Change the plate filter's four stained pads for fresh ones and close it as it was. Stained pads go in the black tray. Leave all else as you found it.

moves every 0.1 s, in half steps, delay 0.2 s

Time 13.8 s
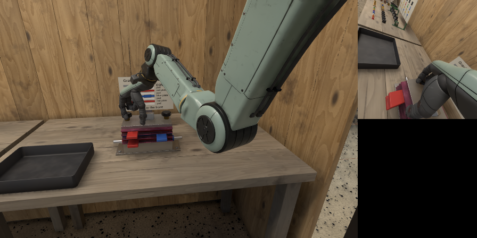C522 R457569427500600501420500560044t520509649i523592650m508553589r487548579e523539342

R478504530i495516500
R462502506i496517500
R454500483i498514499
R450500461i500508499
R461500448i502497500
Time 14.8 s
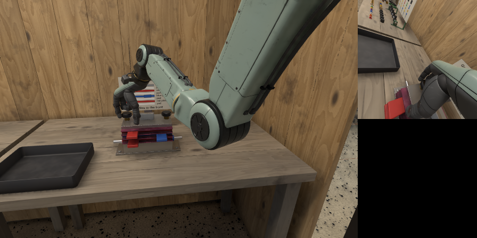C522 R451569424500600501421500562051t519509649i519607649m508553589r487548579e520540339

R542502522
R548502507i497502500
R544502500i496506500
R532502518i498503500
R514500540i499502500
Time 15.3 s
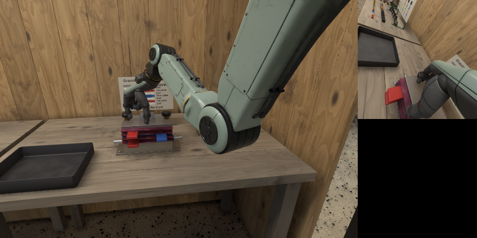C522 R461569425500600501421499561048t520509649i520601650m508553589r487548579e525541338

R495500550
R479500550
R466500544
R456498530
R448498511
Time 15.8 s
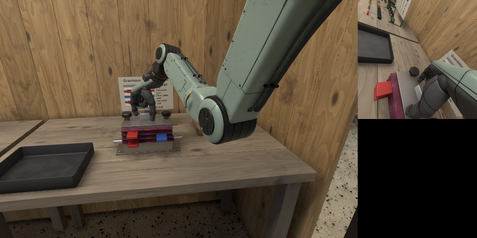C522 R462570437500600500421500561049t519509649i519603650m508553589r487548579e521536348

R446498497
R454500479
R468500476
R484502486
R496500496
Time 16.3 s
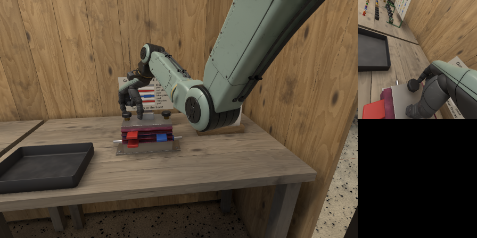C522 R448570437501600500421500561049t519509649i519603650m508553589r487548579e516534349

hold
hold
R504500484
R508500466500502500500
R503498450500518500500
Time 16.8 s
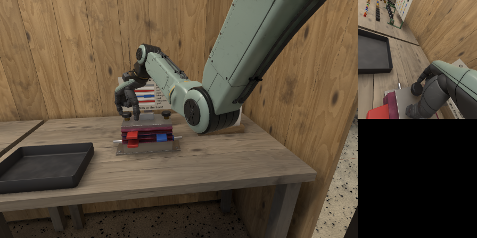C522 R447570436500600500421500562049t519509649i519603650m508553589r487548579e516535348

R499498442500534500500i501497500
R503500450500540500500i501493500
R510500468500542500500i500492500
R520500490498544500500i500495500
R528500508498542500500i499497500
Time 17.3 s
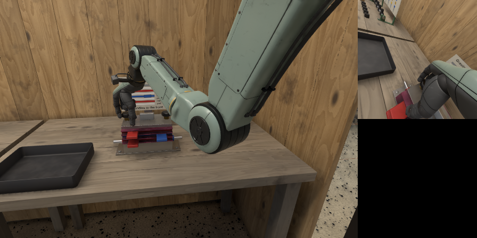C522 R448569423500600501439499579050t519509649i520604650m508553589r487548579e519541335

R530502522500544498500i497501500
R522504530500544498500i496507500
R500504532498544498500i496513500
R472502528498544498500i498515500
R446502519500542498500i499514500
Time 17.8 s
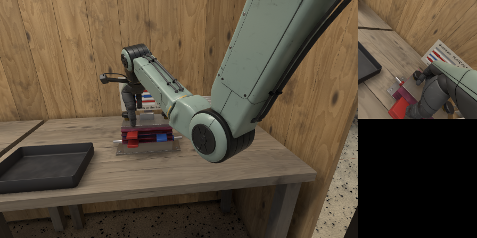C522 R454569425499600500475500597044t520509649i519593650m508553589r487548579e516540335

R428500511500540500500i500511499
R418500499500538500500i502502500
R426500491500538500500i503494501
R448498483500538500500i503488502
R472496480500540500500i502487501
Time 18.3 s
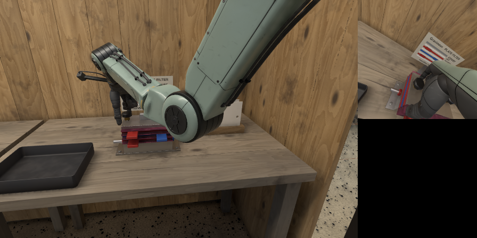C522 R440569429500600500517500599056t519509649i517617648m508553589r487548579e499531343

R500498478500542500500i501488501
R518500478498542500500i500491500
R532502482498544498500i498495500
R538502496498546498500i497503500
R530502514498544498500i496509500
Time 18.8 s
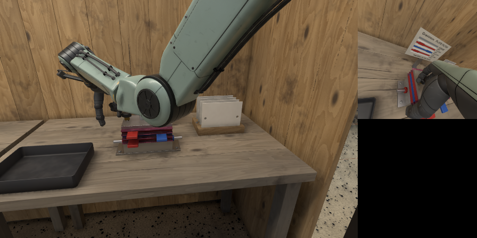C522 R435569424499600501552500585045t520509649i523594650m508553589r487548579e491526344

R520502530498540500500i496513500
R522502526498526500500i497516500
R528502516i499516500
R524502522
R514498534t500502500i501499500
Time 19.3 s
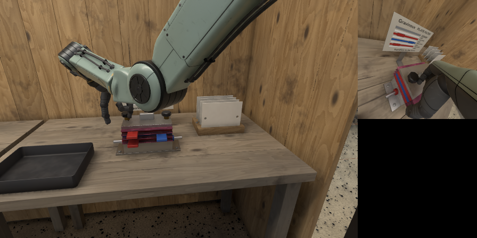C522 R443569427500600501577499564050t519509649i518603650m508553589r487548579e489522349

R500498542t500506500i502491500
R492500542t500509500i501489500
R492502526t500509500i501488500
Rt500503500i500495500
Rt500502500i500495500
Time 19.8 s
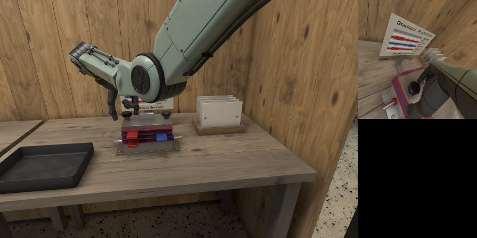C522 R444569437500600500577500564040t519516649i519598650m508553589r487548579e487516356

Ri500497500
Rt501513498i502485498m500500498r500500498
Rt500501500i500499500m500500501r500500501
Rt500499500r500500501
R496500500i500503501
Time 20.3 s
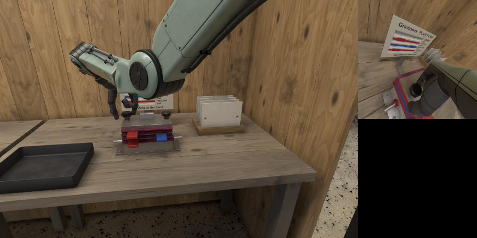C522 R444569437500600500577500564027t520525648i520590650m508553588r487548578e487517355

hold
hold
Ri500499500
hold
R502500502500502500500t500504500i500495499
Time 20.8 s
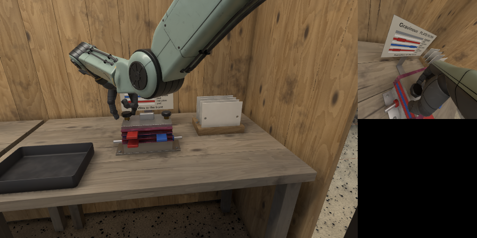C522 R444569437500600500577500564033t519520649i520593650m508553590r487548580e486516356

R508498504500506500500t500508500i500492499
R508498504500508500500t500511500i500490500
R504500502t500511500i500501500
Rt500499500i500499500m500500499
Rt501507498i501491498m500500497r500500498
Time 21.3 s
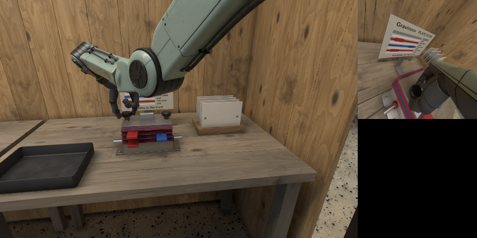C522 R445569438500600500579500561022t519528649i520586650m508553590r487548580e486515357

Rt501515496i502481496m500499496r500500496
Rt502520495i503479495m500500496
Rt502520495m500500496r500500496
R500500500t502523494i503478495m500500496r500500497
Rm500500496r500500497
Rm500500496r500501497
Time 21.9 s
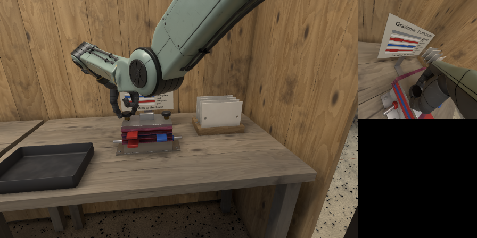C522 R445569438500600500579500561020t520529648i520584650m508553584r487548575e486516357

R500500500500488500500
R500500500500468500500m500500496r500501497
R500500500500450500500
R500500500500440500500m500501497r500501497
R500500500500436502500
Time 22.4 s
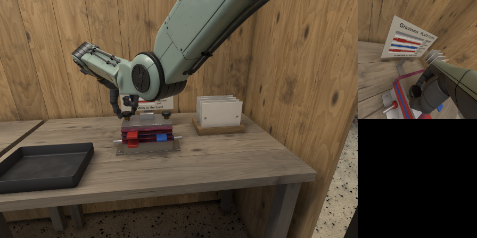C522 R445569438500600500568500573020t519529648i520584650m508553578r487549570e491522353

R500500500500436502500
R500500500500436500500m500501499r500502499
R500500500500436500500
R500500500500436502500
R500500500500438502500
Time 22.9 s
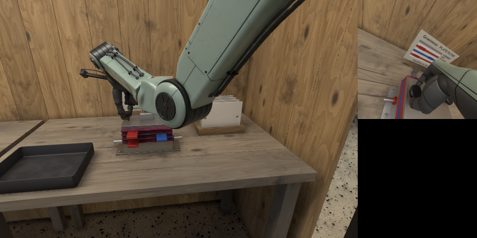C522 R445569438501600500514500599021t520529648i520584650m508554576r487551568e504532346

R500500500500440500500
R498500500498440500500
R498500498498440500500
R500500498500442502500
R500500498500442502500
